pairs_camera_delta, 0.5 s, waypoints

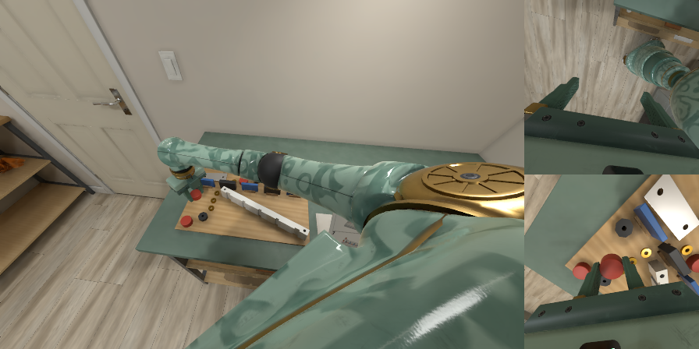R -246 72 643, -1 66 75, 61 -59 53, 37. L -417 185 197, 0 66 75, 99 9 -9, 110. Base. Head -37 49. Camera 1467, 0 -66 -75

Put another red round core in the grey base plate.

R: position x=+83 y=-61 z=-52 rotation rx=-0.5 ry=+17.6 rz=+19.4 grip=-10 | L: position x=+0 y=+0 z=+0 | base forward=+0 left=+0 turn_left=+0.0 | head pan=+0.1 tilt=+0.0
